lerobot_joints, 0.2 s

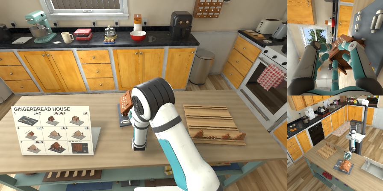R joints -32 46 127 -148 81 47, 626 196 991, 100 0 -6, -4 77 -64, 47, tips 0 -27 147, 26 -9 147, 18 25 147, -21 29 147, -26 -9 146. Torso joints 723. Base. Camera 25 186 1674, 73 -2 -68, -3 -100 0
{"j1.pos": -31.7, "j2.pos": 46.4, "j3.pos": 126.7, "j4.pos": -147.8, "j5.pos": 80.7, "j6.pos": 46.8, "grip.pos": 30, "thumb_x.pos": 0.0, "thumb_y.pos": -26.7, "thumb_z.pos": 146.7, "index_x.pos": 25.6, "index_y.pos": -8.6, "index_z.pos": 146.9, "middle_x.pos": 18.4, "middle_y.pos": 25.5, "middle_z.pos": 146.7, "ring_x.pos": -20.9, "ring_y.pos": 29.2, "ring_z.pos": 146.5, "little_x.pos": -25.8, "little_y.pos": -8.6, "little_z.pos": 146.3, "t1.pos": 722.7, "forward.pos": 0.0, "left.pos": 0.0, "turn_left.pos": 0.0}

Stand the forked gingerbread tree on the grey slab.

{"j1.pos": -31.9, "j2.pos": 46.3, "j3.pos": 127.2, "j4.pos": -147.6, "j5.pos": 81.0, "j6.pos": 46.9, "grip.pos": 27, "thumb_x.pos": 0.0, "thumb_y.pos": -27.0, "thumb_z.pos": 146.5, "index_x.pos": 25.7, "index_y.pos": -8.7, "index_z.pos": 146.9, "middle_x.pos": 17.2, "middle_y.pos": 23.7, "middle_z.pos": 146.7, "ring_x.pos": -19.0, "ring_y.pos": 26.7, "ring_z.pos": 146.5, "little_x.pos": -25.2, "little_y.pos": -8.0, "little_z.pos": 146.6, "t1.pos": 722.7, "forward.pos": 0.0, "left.pos": -0.1, "turn_left.pos": 0.0}
